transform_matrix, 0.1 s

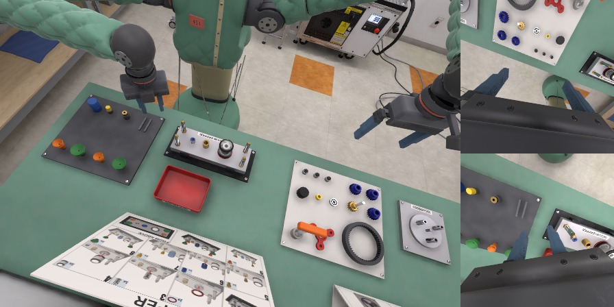R 630 -77 130, 0 0 -100, -41 91 1, 39. L 688 532 273, 0 0 -100, 0 -100 0, 110. Base. Camera 1011 140 678, -45 6 -89, -14 98 13
right matrix: -0.911 -0.411 -0.002 0.630 -0.411 0.911 0.005 -0.077 0.000 0.005 -1.000 0.130; gripper: 0.039
left matrix: 1.000 0.000 -0.001 0.688 0.000 -1.000 -0.002 0.532 -0.001 0.002 -1.000 0.273; gripper: 0.110
base: 0.000 0.000 0.000

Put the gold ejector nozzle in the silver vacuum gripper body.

right matrix: -0.831 -0.556 -0.004 0.618 -0.556 0.831 0.003 -0.124 0.001 0.005 -1.000 0.126; gripper: 0.036
left matrix: 1.000 0.000 -0.002 0.688 0.000 -1.000 -0.001 0.532 -0.002 0.001 -1.000 0.273
